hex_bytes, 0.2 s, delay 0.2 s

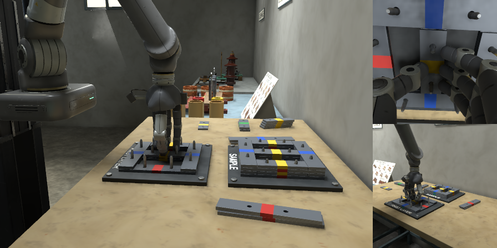R -64 283 902, 0 100 0, 12 0 99, 15, tips 0 -22 176, 30 17 178, 0 17 178, -30 17 178. Base. Camera 334, 0 24 97, 100 1 0

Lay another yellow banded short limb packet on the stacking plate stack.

7F57FE8087FE7F7800FF68007B082D80083681680083581880082C80D800800800
